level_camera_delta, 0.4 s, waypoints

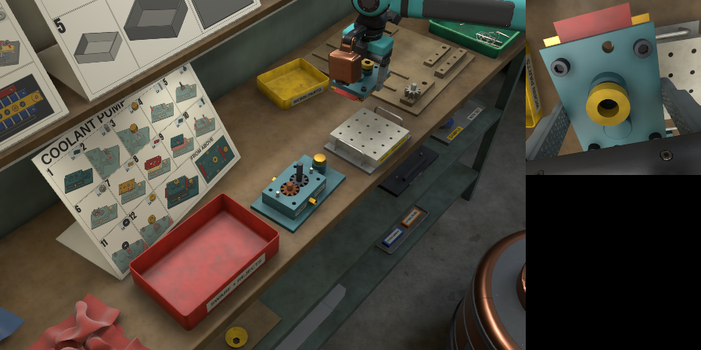R 233 817 1114, 0 100 0, 78 0 -63, 88. Camera 961, -1 72 69, 100 1 0

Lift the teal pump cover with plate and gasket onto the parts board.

R588508637500501500490
